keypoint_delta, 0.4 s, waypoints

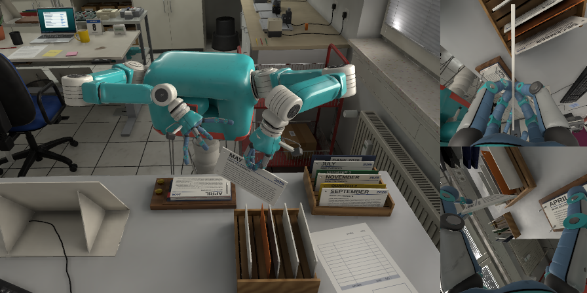R -43 591 851, 65 68 -33, 3 42 91, 126, tips 0 -94 107, 95 0 109, 0 95 109, -95 0 109. L 81 580 733, -30 95 8, 30 17 -94, 4, tips 0 8 122, 10 0 122, 0 -10 122, -8 0 122. Base. Camera 1583, -1 57 82, 100 2 0

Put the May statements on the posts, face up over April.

R495506488541458518511492499i500500500m500500500r500500500 L507503526471490509494497502t500491495i486500492m500513492r513500492 B500500500
